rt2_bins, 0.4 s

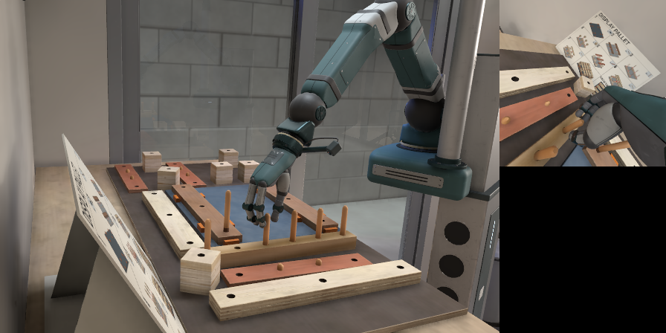R 147 622 99, 0 0 -100, 16 99 0, 27, tips 15 26 125, 24 67 125, 6 68 126. Base. Camera -357 1334 414, 60 -77 -24, -78 -62 5

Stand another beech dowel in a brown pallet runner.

0 128 127 128 128 128 128 233 128 133 128 128 123 128 128 122 128 128 128 128
